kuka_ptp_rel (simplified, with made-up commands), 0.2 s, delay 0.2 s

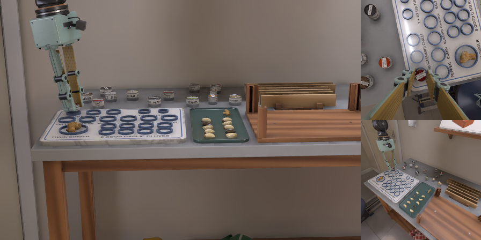R joints 36 46 116 -31 19 103, 565 -463 50, -6 -16 -99, -94 34 0, 33. Torso joints 165. Camera -1024 -741 472, 96 -1 -29, -2 -100 -1

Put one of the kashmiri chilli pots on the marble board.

PTP_REL {A1 0.15, A2 -0.09, A3 0.27, A4 -0.24, A5 -0.64, A6 0.20}
GRIP(45.9)
